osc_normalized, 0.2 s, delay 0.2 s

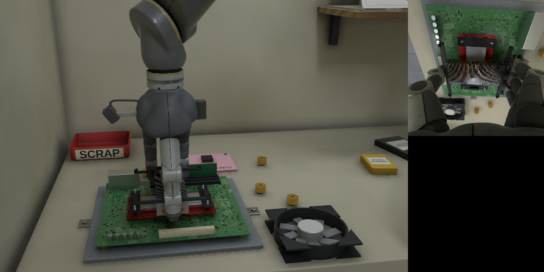R 610 171 65, 0 -1 -100, 64 -77 0, 121, tips 0 -75 176, 30 68 178, 0 69 178, -30 68 178. Base. Camera 202 707 398, 50 -80 -34, -85 -53 0

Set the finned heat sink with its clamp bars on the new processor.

[0.001, 0.000, -0.006, 0.000, 0.000, 0.000, -0.68, 0.000, -0.060, -0.005, 0.000, 0.045, -0.004, 0.000, 0.048, -0.003, 0.000, 0.046, -0.003, 0.000, 0.000, 0.000]
